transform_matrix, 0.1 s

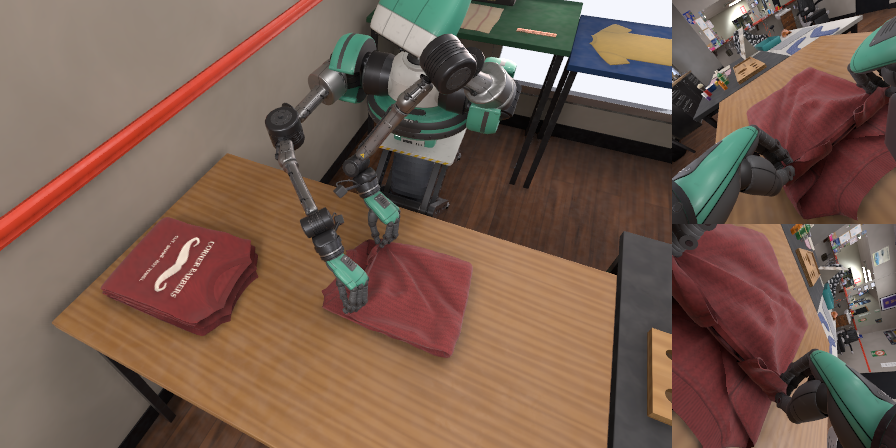R 643 41 847, 40 0 -91, -3 100 -1, 0, tips 15 43 123, 21 58 126, 4 58 126, -12 52 122, -28 54 109. L 426 39 849, 20 1 -98, -17 -99 -4, 0, tips 19 -44 123, 22 -59 127, 4 -56 126, -12 -49 122, -28 -51 109. Base. Camera 1147 272 1746, -60 -30 -74, -43 90 -3
right matrix: -0.914 -0.032 0.404 0.643 -0.034 0.999 0.002 0.041 -0.404 -0.012 -0.915 0.847; gripper: 0.000; thumb: 0.015 0.043 0.123; index: 0.021 0.058 0.126; middle: 0.004 0.058 0.126; ring: -0.012 0.052 0.122; little: -0.028 0.054 0.109
left matrix: 0.966 -0.167 0.195 0.426 -0.172 -0.985 0.006 0.039 0.191 -0.040 -0.981 0.849; gripper: 0.000; thumb: 0.019 -0.044 0.123; index: 0.022 -0.059 0.127; middle: 0.004 -0.056 0.126; ring: -0.012 -0.049 0.122; little: -0.028 -0.051 0.109
base: 0.000 0.000 0.000

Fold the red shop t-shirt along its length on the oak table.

right matrix: -0.916 -0.045 0.398 0.644 -0.036 0.999 0.029 0.037 -0.399 0.012 -0.917 0.843; thumb: 0.017 0.054 0.118; index: 0.021 0.048 0.123; middle: 0.004 0.053 0.123
left matrix: 0.966 -0.167 0.195 0.426 -0.172 -0.985 0.006 0.037 0.191 -0.039 -0.981 0.846; thumb: 0.017 -0.056 0.119; index: 0.020 -0.046 0.122; middle: 0.004 -0.051 0.123
